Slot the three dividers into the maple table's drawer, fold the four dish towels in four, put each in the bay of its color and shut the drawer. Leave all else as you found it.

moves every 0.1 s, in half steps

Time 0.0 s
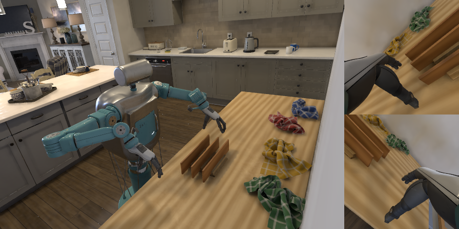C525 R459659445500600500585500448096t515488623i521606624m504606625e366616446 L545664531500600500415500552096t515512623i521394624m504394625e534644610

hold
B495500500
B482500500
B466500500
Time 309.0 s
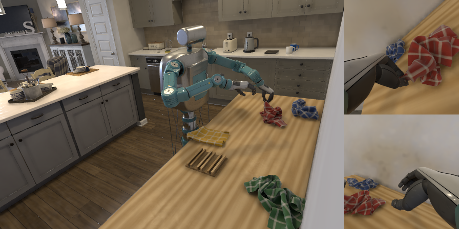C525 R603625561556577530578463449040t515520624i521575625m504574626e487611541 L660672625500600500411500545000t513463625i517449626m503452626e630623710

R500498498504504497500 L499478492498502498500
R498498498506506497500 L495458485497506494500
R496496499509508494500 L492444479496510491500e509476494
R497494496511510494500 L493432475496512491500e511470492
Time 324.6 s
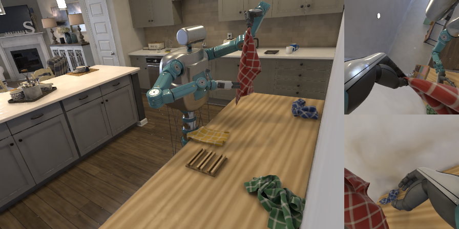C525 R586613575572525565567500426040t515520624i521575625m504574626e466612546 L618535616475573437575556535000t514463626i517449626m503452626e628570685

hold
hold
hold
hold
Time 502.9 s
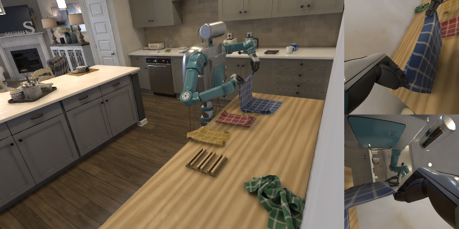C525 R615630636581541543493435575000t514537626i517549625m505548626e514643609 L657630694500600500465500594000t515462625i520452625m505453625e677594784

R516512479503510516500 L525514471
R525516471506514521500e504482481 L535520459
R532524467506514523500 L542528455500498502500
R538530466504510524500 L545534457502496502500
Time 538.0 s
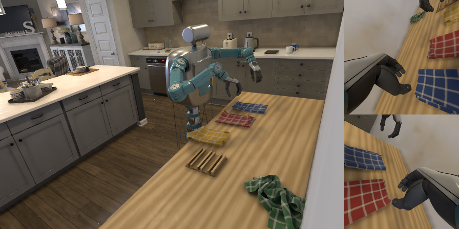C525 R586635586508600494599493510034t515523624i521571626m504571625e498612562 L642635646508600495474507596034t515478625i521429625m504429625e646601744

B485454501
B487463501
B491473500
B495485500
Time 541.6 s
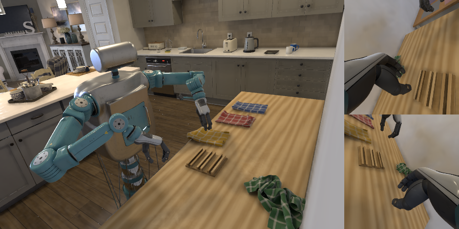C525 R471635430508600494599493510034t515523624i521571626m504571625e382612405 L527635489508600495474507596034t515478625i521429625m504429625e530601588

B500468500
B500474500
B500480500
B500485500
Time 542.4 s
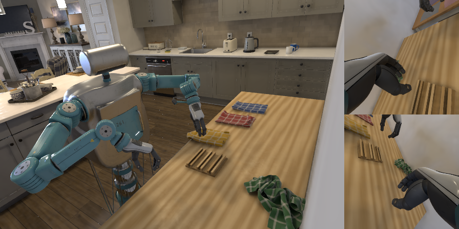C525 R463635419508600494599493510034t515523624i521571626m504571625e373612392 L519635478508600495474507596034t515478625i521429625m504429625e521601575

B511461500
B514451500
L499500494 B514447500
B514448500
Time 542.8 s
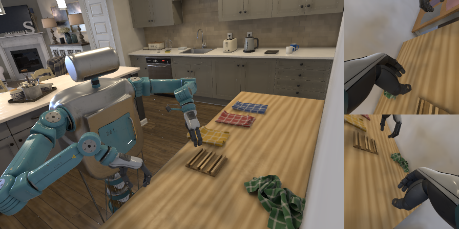C525 R456635396508600494599493510034t515523624i521571626m504571625e366612373 L512635456508600495474507596034t515478625i521429625m504429625e514602556

B512454500
B510464501
B506478501
hold
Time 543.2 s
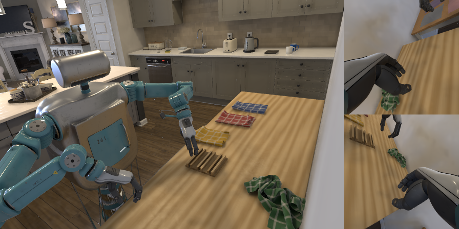C525 R451635382508600494599493510034t515523624i521571626m504571625e360612357 L507635442508600495474507596034t515478625i521429625m504429625e508601540

hold
hold
hold
hold
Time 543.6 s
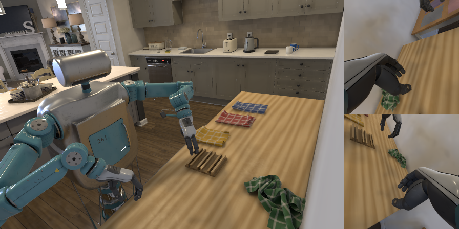C525 R451635384508600494599493510034t515523624i521571626m504571625e360612357 L507635444508600495474507596034t515478625i521429625m504429625e508601540

hold
hold
L510506500500502498500t500503500i500496501m500497500
L524512499499502494500t500509500i500491501m500491500
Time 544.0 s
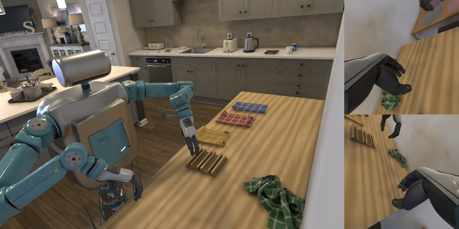C525 R451635384508600494599493510034t515523624i521571626m504571625e360612357 L509636443509599495475508596038t515479625i521427626m504427626e508602540

L547522501498504490500t500511500i500489500m500489500
L564530504495508487500
L576536504495510483500
L580536503494508481500
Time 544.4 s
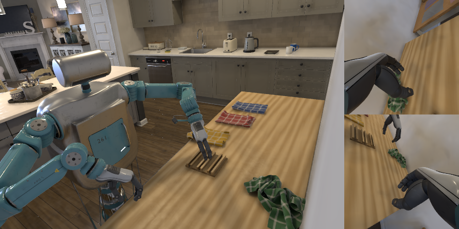C525 R451635384508600494599493510034t515523624i521571626m504571625e360612357 L523642443519598491481513597057t515489625i521417625m504417626e507604543

L580538503495508483500
L580538503495510483500
L580538503496510480500
L580538503496508480500
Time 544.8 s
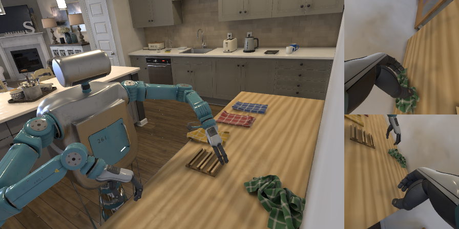C525 R451635384508600494599493510034t515523624i521571626m504571625e360612357 L541650444531594486490518598057t515489625i521417625m504417625e506608544

L580538503495508483500
L580538503495510483500
L578538501495510483500
L571538501495508483500e501512473
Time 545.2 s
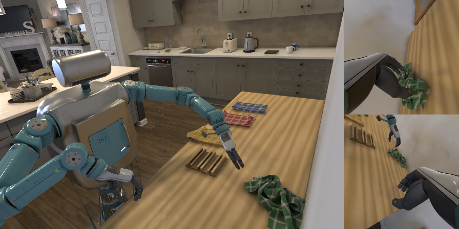C525 R451635384508600494599493510034t515523624i521571626m504571625e360612357 L558658444541589480499523597057t515489625i521417625m504417625e506611540

L565536502497506484500
L557536501497506486500
L548536497498504490500
L540536496499504492500
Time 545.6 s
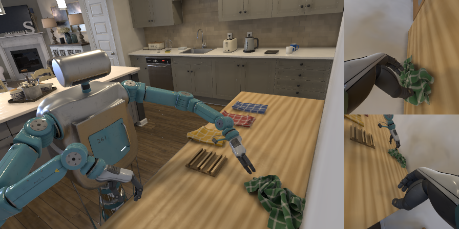C525 R451635384508600494599493510034t515523624i521571626m504571625e360612357 L570666443547585476504524597057t515489625i521417625m504417625e506616533

L530534496499504494500
L524534496499502496500
L519534494
L515536493
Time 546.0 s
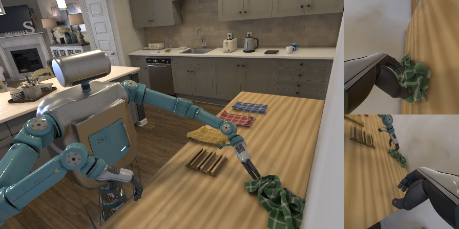C525 R451635384508600494599493510034t515523624i521571626m504571625e360612357 L574673442548584475506525597057t515489625i521417625m504417625e504621524

L513534493
L513532493
L513532493
L513530493
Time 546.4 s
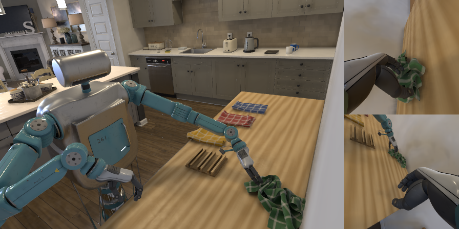C525 R451635384508600494599493510034t515523624i521571626m504571625e360612357 L577680441548584475506525597057t515489625i521417625m504417625e501624513

L509522496
L501514496e492480447
L498508498e495490474
Le498496490
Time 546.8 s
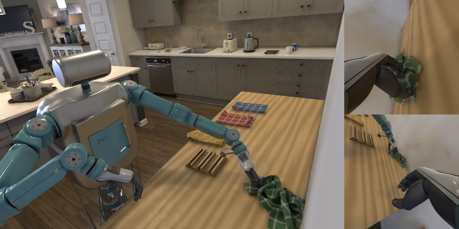C525 R451635384508600494599493510034t515523624i521571626m504571625e360612357 L578683440549584475507525597057t515489625i521417625m504417625e499620502

hold
hold
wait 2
Lt500494500i500505500m500505500
hold
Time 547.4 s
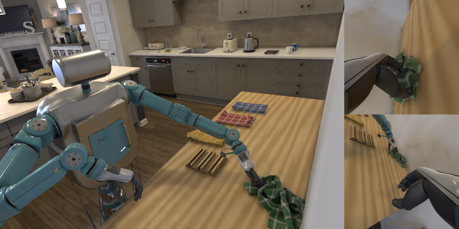C525 R451635384508600494599493510034t515523624i521571626m504571625e360612357 L578683440549584475506525597052t515487625i521419625m504419626e499620501

L500502502i500505500m500505500
Lt500496500i500505500m500505500
Lt500496500i500505500m500506500
L500502500t500496500i500505500m500505500
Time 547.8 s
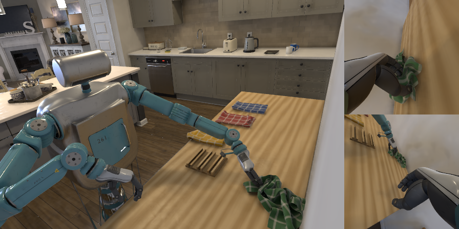C525 R451635384508600494599493510034t515523624i521571626m504571625e360612357 L578683440549584475506525597041t515482625i521425625m504426626e499620501

Lt500496500i500505500m500506500
Lt500495500i500505500m500506500
Lt500495500i500505500m500506500
Lt500495500i500505500m500506500
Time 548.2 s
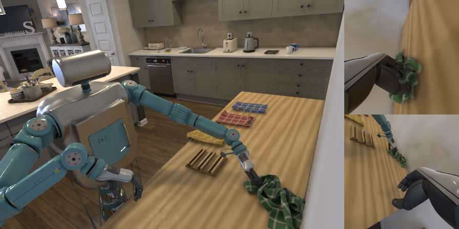C525 R451635384508600494599493510034t515523624i521571626m504571625e360612357 L578683440549584475506525597030t515477625i521431625m504433626e499620502

Lt500495500i500505500m500506500
Lt500494500i500505500m500506500
Lt500494500i500505500m500506500
Lt500494500i500505500m500506500
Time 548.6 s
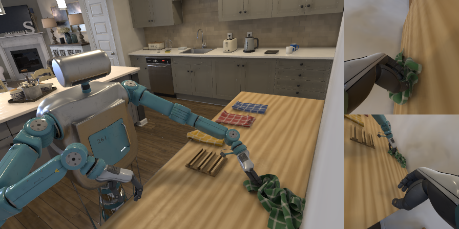C525 R451635384508600494599493510034t515523624i521571626m504571625e360612357 L578683440549584475506525597017t515471625i521436626m504440626e499620502

Lt500494500i500506500m500506500
Lt500493499i500506499m500506499
Lt500492499i500507499m500506499
Lt500493499i500507499m500506499
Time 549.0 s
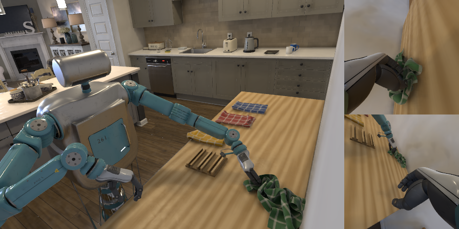C525 R451635384508600494599493510034t515523624i521571626m504571625e360612357 L578683440549584475506525597007t514466625i522441626m504447625e499620502

Lt501493500m500505500
Lt501495500i499506500m500505500
Lt501497499i499507500m500505500
Li500508499
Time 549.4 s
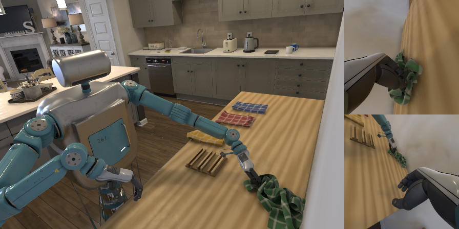C525 R451635384508600494599493510034t515523624i521571626m504571625e360612357 L578683440549584475506525597004t514467626i521444627m503450627e499620502

Li500510497
Lt502484496i499509496m501504497
Lt502475493i498513495m501506496
Lt503469489i498516493m501508495
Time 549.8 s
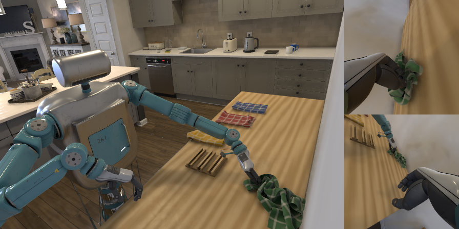C525 R451635384508600494599493510034t515523624i521571626m504571625e360612357 L578683440549584475506525597001t514465626i521447626m504450626e499620502

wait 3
Li497515493
Rt500499500i500501500m500501500 L502500502
L502496502e504512522
R502500500502502500500 L500490502e507522548
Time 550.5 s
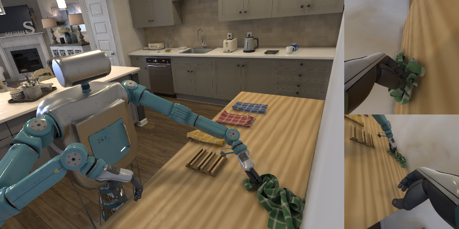C525 R451635384508600494599493510035t515522624i521572626m504572625e360612357 L578682440549584475506525597001t515465626i525449626m503449627e499621503

R504500499506504497500 L496478501i495514494e508522566
R506500497507504497500 L490464502e511512569
R505500495507504497500 L488456502
R507500495507506497500 L488456502
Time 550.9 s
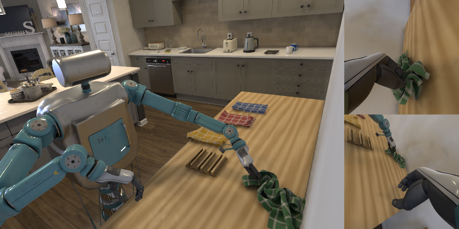C525 R452635383510600498599490507035t515522624i521572626m504572625e359613357 L576676441549584476506525597001t513464626i521448626m503449627e502624517

R507502497507506497500 L488456500
R507500497509506496500 L488452500
R507500495511506496500 L488448500498500498500
R507502495511508494500 L487444498
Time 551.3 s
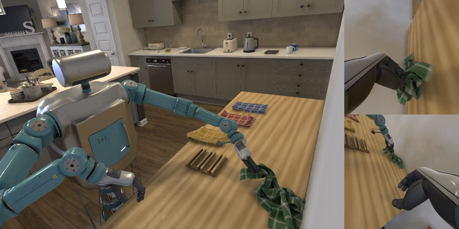C525 R454635383513599505599487501035t515522624i521572626m504572625e359613358 L574666441549583475506525597001t513464626i521448626m503449627e504620526

R509502494513508493500 L485438497
R511502494515510493500 L485434495498500500500
R513500493517512493500 L484428493496500499500e511464524
R515502493519512492500 L484424491
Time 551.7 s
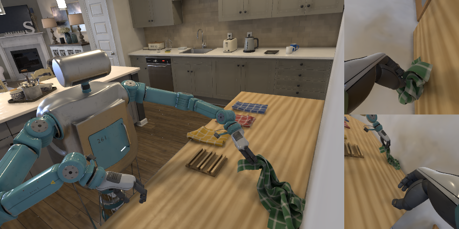C525 R456635382518597514598483492035t515522624i521572626m504572625e357615358 L571652440550583474506527596001t513464626i521448626m503449627e506614532

R515502493520512490500 L482418489496500499500
R515502493522512490500 L481418487
R515502491522514490500 L481414487496500499500
R515504491520514490500 L481412487496500499500
